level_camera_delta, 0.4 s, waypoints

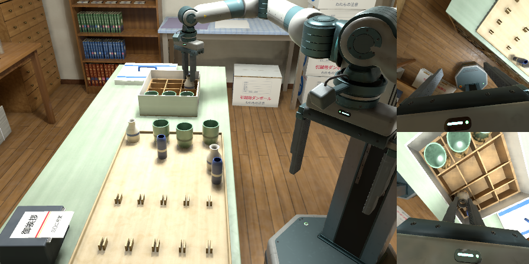R -38 540 1321, 0 100 0, -75 0 66, 29. L 234 375 430, 0 100 0, -68 0 73, 128. Base. Camera 632, 0 53 85, 100 0 0

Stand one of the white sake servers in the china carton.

R500514500500500500490 L500500500500500500500 B500500500
